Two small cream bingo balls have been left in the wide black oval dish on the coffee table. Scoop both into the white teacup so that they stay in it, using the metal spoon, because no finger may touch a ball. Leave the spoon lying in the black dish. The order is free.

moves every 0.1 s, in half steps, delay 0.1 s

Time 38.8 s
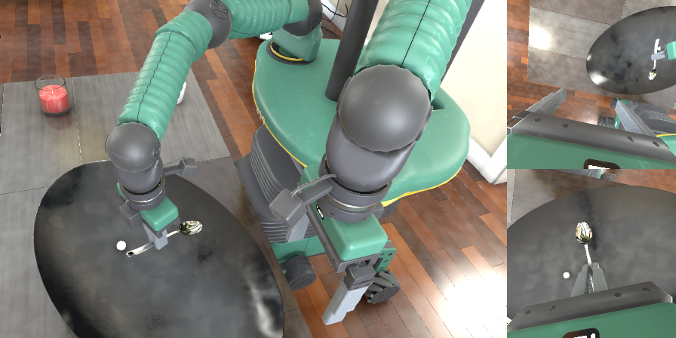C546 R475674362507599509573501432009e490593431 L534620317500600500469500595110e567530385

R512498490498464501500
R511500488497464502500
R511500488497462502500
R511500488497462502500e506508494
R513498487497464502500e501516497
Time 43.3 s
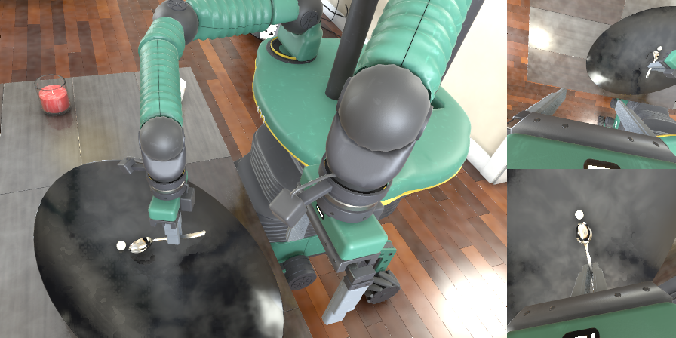C546 R481685372506600499510501600009e472605450 L534620317500600500469500595110e567529385

R479500504
R479498504
R484498501501500504500
R491502501501500509500
R500504500501500516500
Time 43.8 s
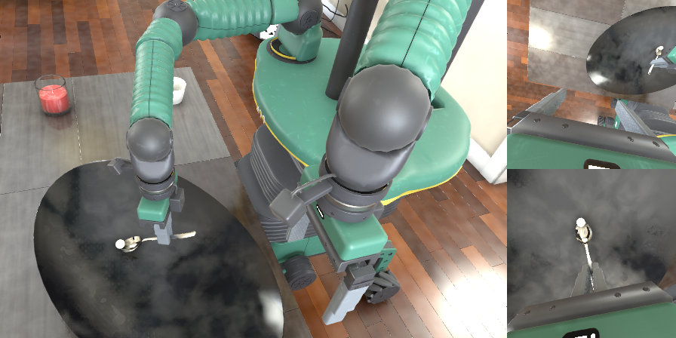C546 R476686372505600499510501600009e472605451 L534620317500600500469500595110e567529385

R507506500501500523500
R510504501501500528500
R511498502501500528500e513486480
R513480501503500522500e512484485
R510464501502500518500
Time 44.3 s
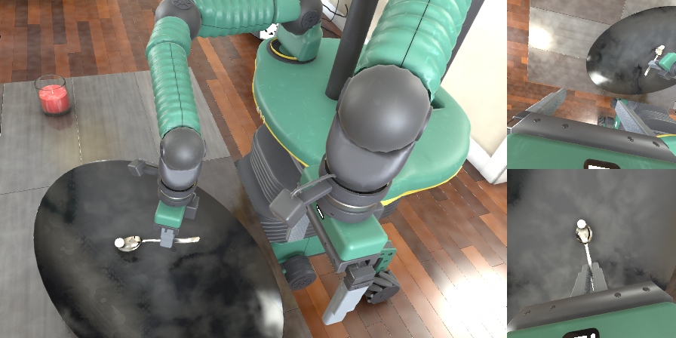C546 R477688372485599500510501600009e475601447 L534620317500600500469500595110e567530385

R507464500502500511500
R506474501500500507500
R504484502501500504500
hold
hold
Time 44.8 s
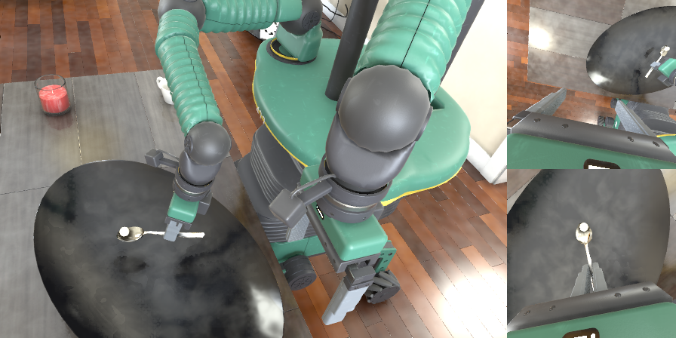C546 R479681372475597501509501600009e477596445 L534620317500600500469500595110e567530385

hold
R502494506500502500500
R503490515500504500500
R503486527500508500500
R501482538500514500500
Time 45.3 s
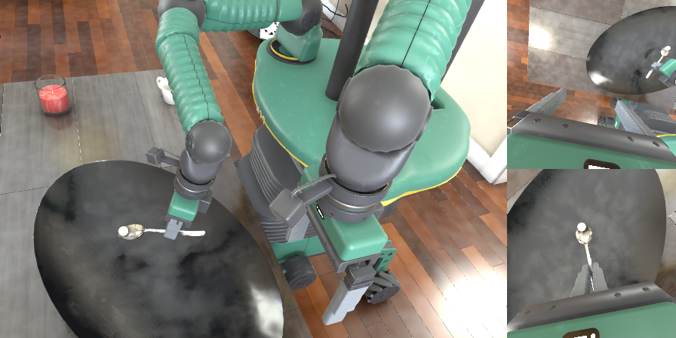C546 R479681373475597502511501599009e476595446 L534620317500600500469500595110e567529385

R501476549501520502500e486484530
R502470561501522502500e483482537
R501468571501524502500e483476544
R499466575503526501500e484472549
R498470578503528501500e487472549
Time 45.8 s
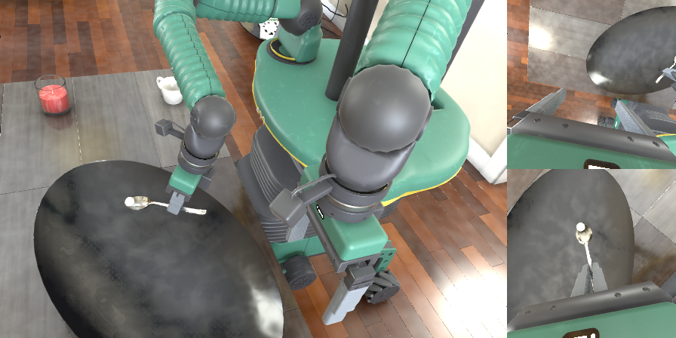C546 R479675387474596505528502596009e472590455 L534620317500600500469500595110e567530385

R498474578503528501500e488474551
R496480579503528501500e489480553
R493484581502530499500e489482557
R492490584502530499500e490484561
R492494584502530499500e493488562
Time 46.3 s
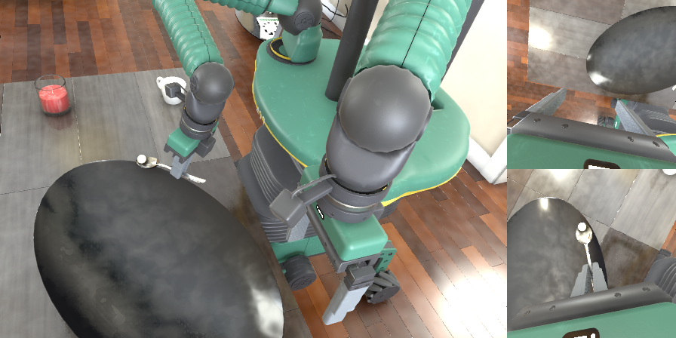C546 R478670405476596512549501587009e469583470 L534620317500600500469500595110e567530385

R491500585502528499500e495490565
R489502586503528501500e496494564
R487502587503530501500
R486502588502530499500
R486504588501528497500e509494580
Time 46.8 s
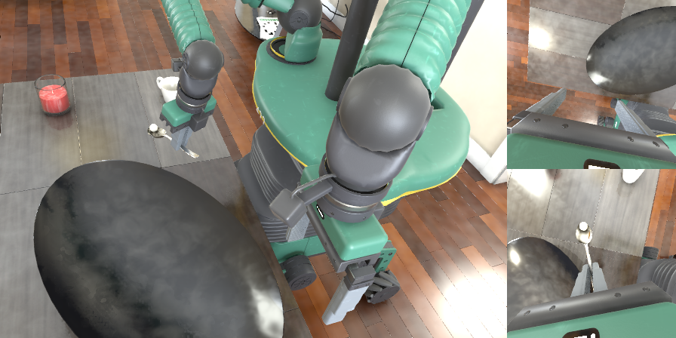C546 R475670430481596519572501569009e468580488 L534620317500600500469500595110e567530385

R484502589499528498500e513498587
R483500592499528498500e521496591
R483498592498528497500e529494596
R482498593495530496500e540496603
R480496594493528497500e550498603
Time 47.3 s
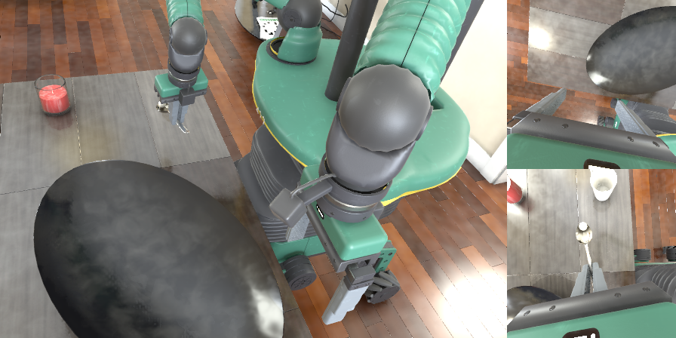C546 R471671453488597521588500548009e473579513 L534620317500600500469500595110e567530385

R483494595492526495500e561500601
R482494590492526495500e566502593
R484494585493524497500e565502577
R486494574494522499500e560506566
R490494559496518501500e550504548
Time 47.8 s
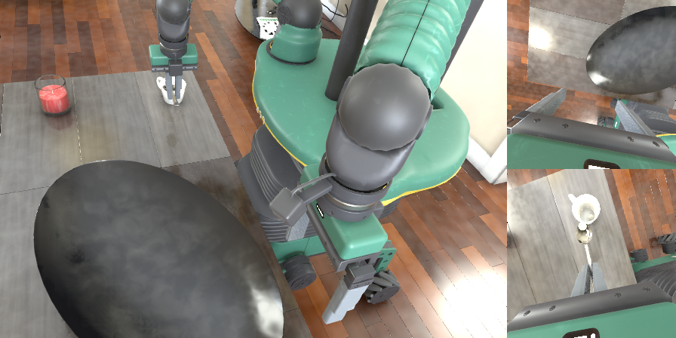C546 R466670478497599515597500525009e489579539 L534619317500600500469500595110e567530385

R492496546497512499500
R495496529497508499500
R498496518
hold
R499498503
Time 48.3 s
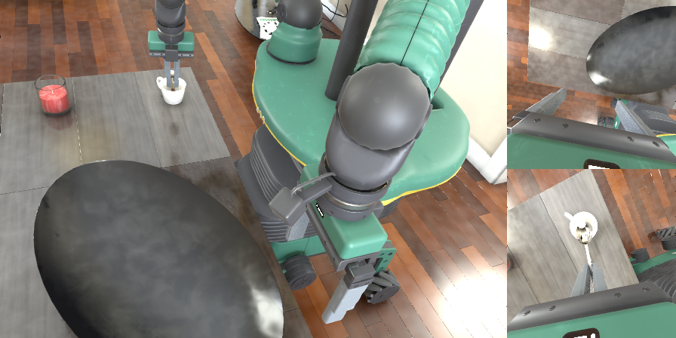C546 R464670489499599511599500514009e499580548 L534619317500600500469500595110e567530385

hold
hold
R502498503496502501500
R500498507488502500500
R500500512480500499500
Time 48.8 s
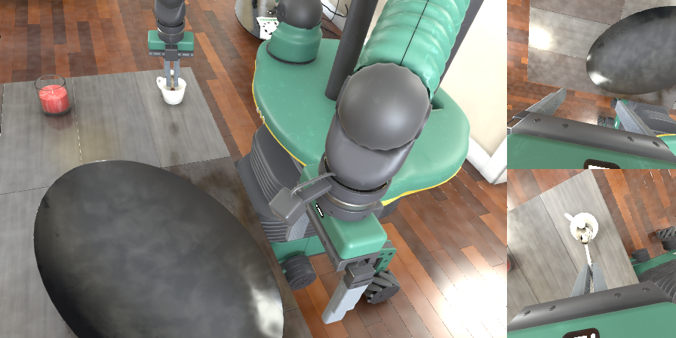C546 R464670489499599510599500514009e500580548 L534619317500600500469500595110e567530385

R499502517473500499500
R498502518469502496500
R498498518469502496500e562552541
R498496518469500496500
R499494520469500496500
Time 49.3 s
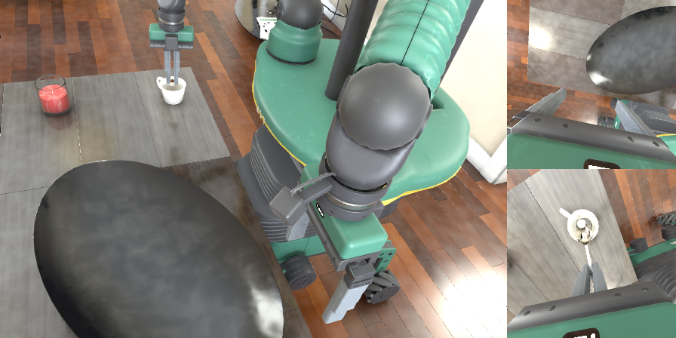C546 R463670493501599486599501513009e515590559 L534619317500600500469500595110e567530385

R499490520471500495500
R499486520471500495500
R500488514478500495500
R499492510484500498500
hold
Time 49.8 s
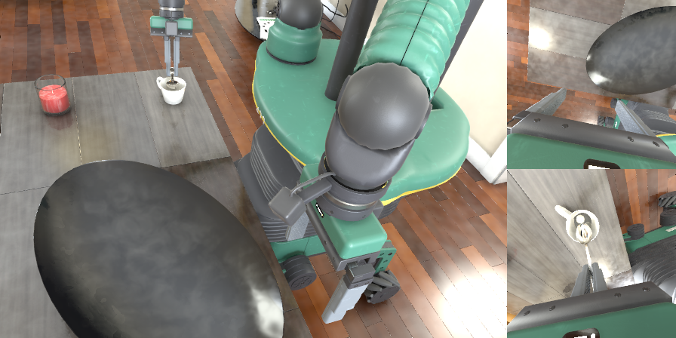C546 R462669498505592460599500513009e527601564 L534619317500600500469500595110e567530384

hold
hold
hold
hold
hold
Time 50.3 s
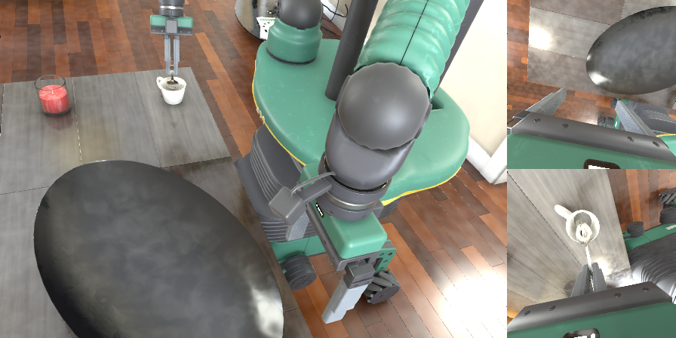C546 R462668499505590458599501513009e528603564 L534619317500600500469500595110e567530385

hold
hold
R502490496502500499500
R502484492504500499500
R504476483508498502500e485482495
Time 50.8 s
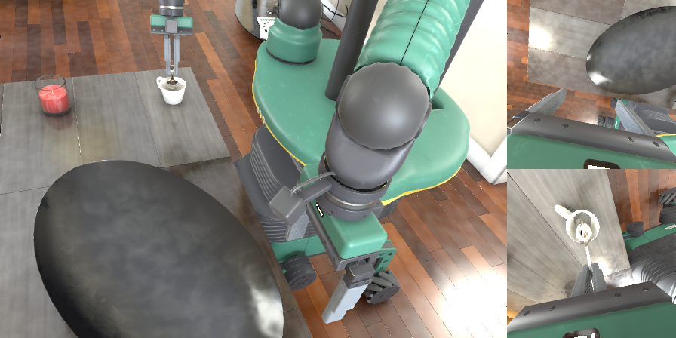C546 R462668499505591458599500513009e527602564 L534619317500600500469500595110e567530385

R506470470511494502500e476472492
R510468453514490503500e459460484
R512472435517484504500e443458478
R516480418515476505500e428464470
R520490406512472504500e413472459
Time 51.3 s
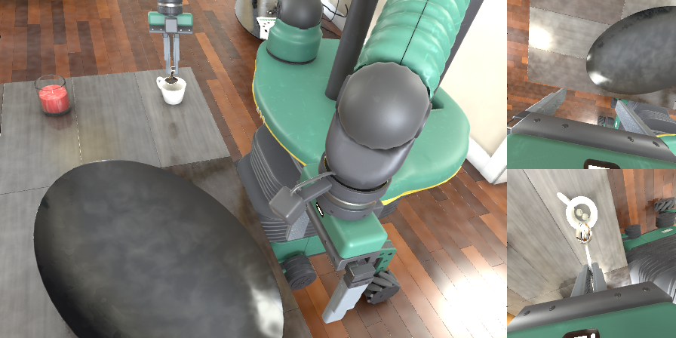C546 R464662489506595469598500520009e518593561 L534619317500600500469500595110e567530385

R522496402512468504500e407472448
R524498401510466505500e405472435
R524500401512466507500e407476427
R525500403510466508500e410478413
R524500405510466508500e417480406
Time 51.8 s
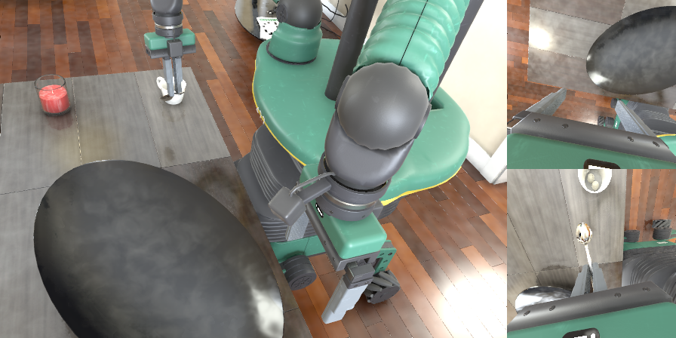C546 R469661463509598484588500548009e493585546 L534619317500600500469500595110e567530385

R524500408508466509500e428482404
R522500409508466509500e437484396
R522500412508466509500e446486392
R521500415508466512500e456490392
R520500418506464513500e466492393
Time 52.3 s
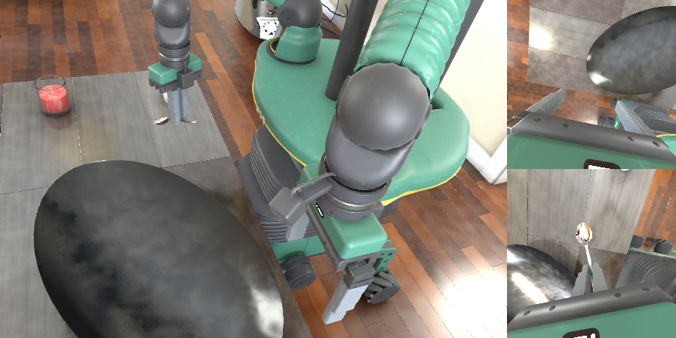C546 R475662438505600496568500573009e474580518 L534620317500600500469500595110e567530385

R519502419506466513500e475496395
R517504420506466513500e483498397
R515508424505466511500e492502403
R513510425503466512500e496506410
R511516429503466515500e501510413
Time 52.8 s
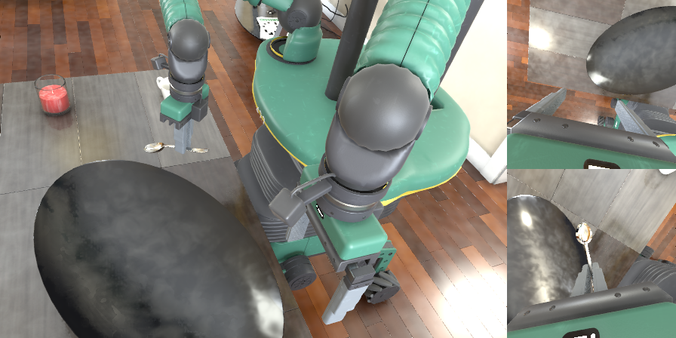C546 R480664416494600503542500591009e468579489 L534620317500600500469500595110e567530385

R508522428503466515500e505512416
R506526429500466514500e509516422
R505528430500464514500e511518429
R501530432500464514500e512522435
R499530432497466514500e514522441
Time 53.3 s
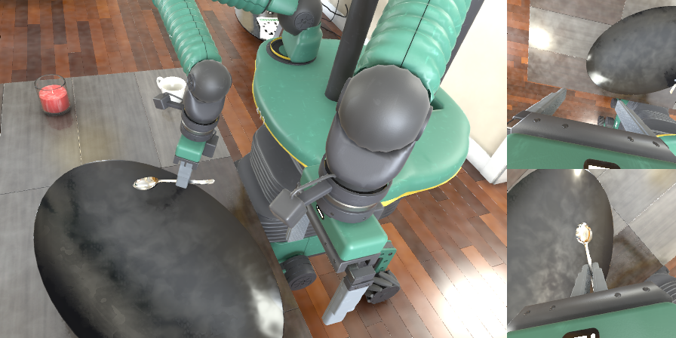C546 R482671397481598502510500599009e470583467 L534620317500600500469500595110e567530385

R497530433497466514500e514522448
R494528432495466515500e514522452
R491528434495466515500e513526458
R488528438494468513500
R489526443493470512500
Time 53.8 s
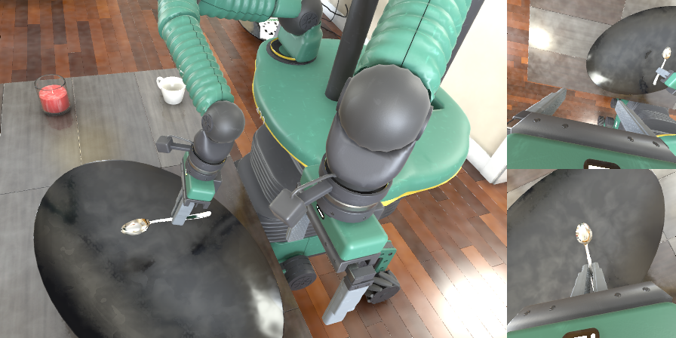C546 R481680378470595493479500598009e474590452 L534620317500600500469500595110e567530385

R486522449495474510500
R487518458495478508500
R491512468494482506500
R491508479496488505500
R494504487498494504500
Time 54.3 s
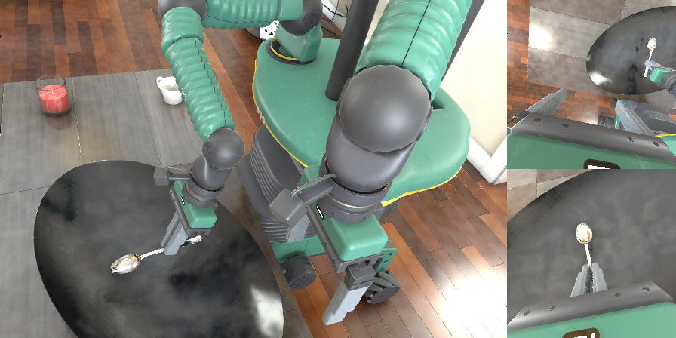C546 R478686366465592483458501591009e477594445 L534620317500600500469500595110e567530385

hold
hold
hold
hold
hold
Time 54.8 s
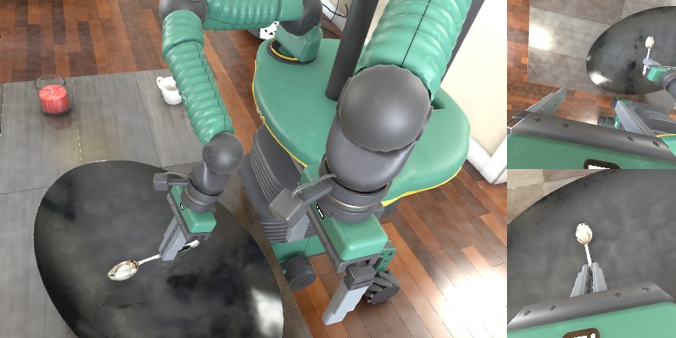C546 R477687363464591481455501589009e477595444 L534620317500600500469500595110e567530385

R499496503
hold
R499496503
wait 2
R501504502499500503500
R503514501497500507500e499516498
R503528501497498509500
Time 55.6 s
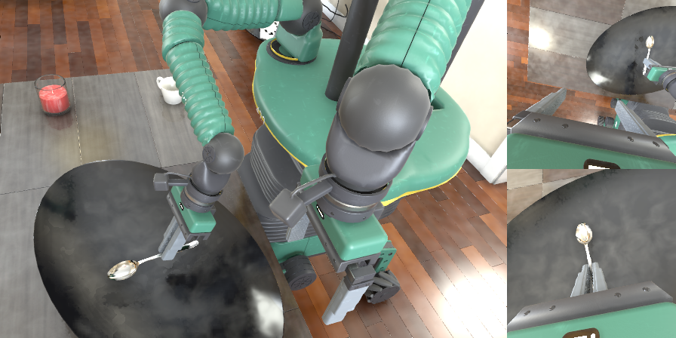C546 R477688364463591481455501589009e477595444 L534620317500600500469500595110e567530385

R501534502497500509500
R503530501495500508500
R503522501
R500514500499500503500
R498506501
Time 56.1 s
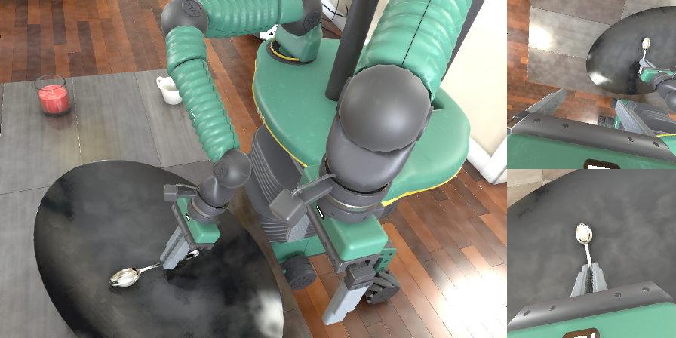C546 R477696364457588478454500589009e478599442 L534620317500600500469500595110e567530385

R501500502
hold
hold
R501496502
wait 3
R500498500500500500523
hold
hold
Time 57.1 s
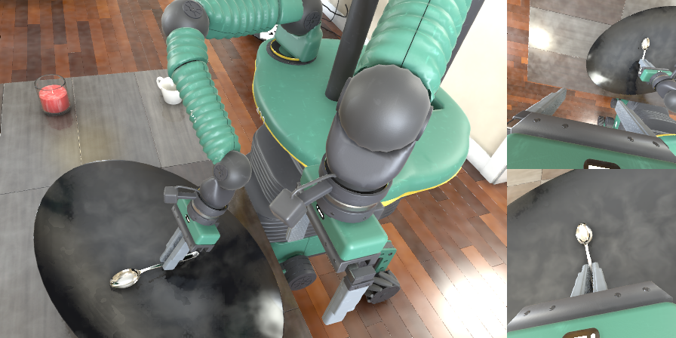C546 R477696363457588479455499589012e479600441 L534620317500600500469500595110e567530385

R501496502
R501494502
R501490502
R501480502500500500505
R502464503499500498500
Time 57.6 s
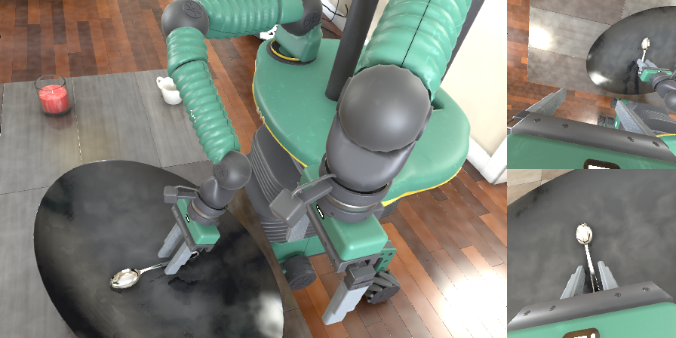C546 R477696363457588479454499589032e479600441 L534620317500600500469500595110e567530385

R505446504501500497515
R509432506503500493500e495466515
R515420509505500490510e494462520
R522410512507500486500e497458521
R523406514509500485500e500458519
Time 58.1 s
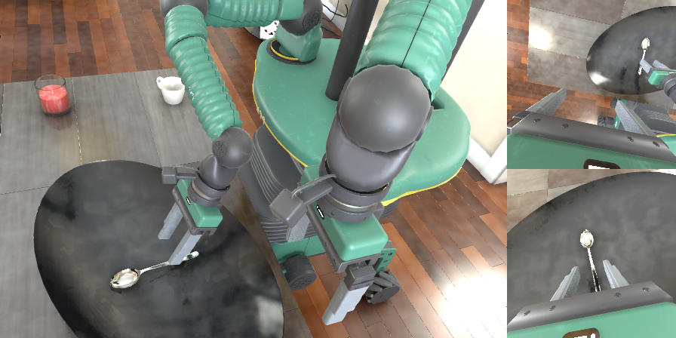C546 R479681364461590480454500589057e477591445 L534620317500600500469500595110e567530385

R523410514510500482500e502462518
R522424512509500485500e503470512
R515444509505500490500e503482505
R509466506503500493503
R505484504
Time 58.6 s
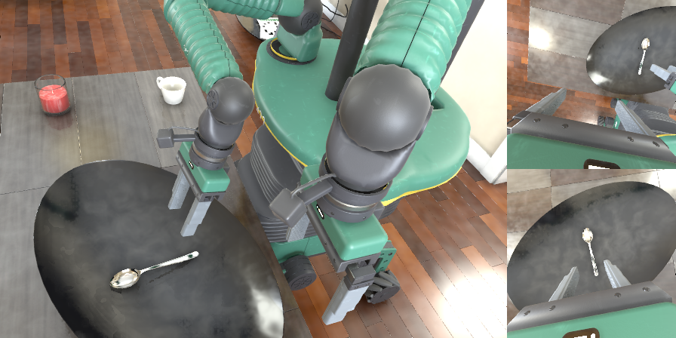C546 R485661367473595486454501589057e478582450 L534620317500600500469500595110e567530385

hold
hold
hold
hold
hold
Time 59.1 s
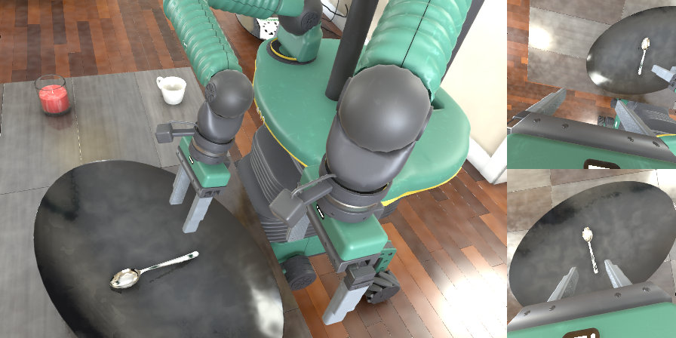C546 R485659367475596486454501589060e478581450 L534620317500600500469500595110e567530385

hold
hold
hold
hold
hold
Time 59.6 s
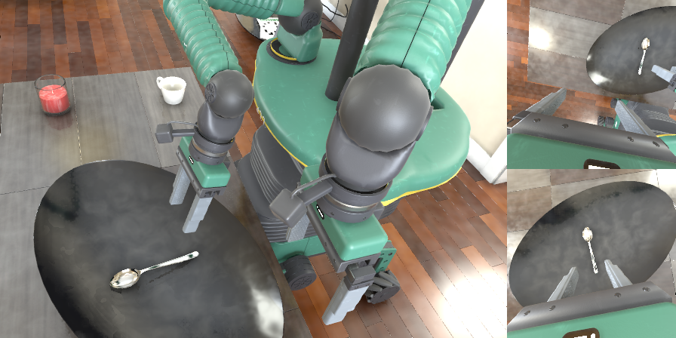C546 R485659367475596486454501589060e478581450 L534620317500600500469500595110e567530385

done
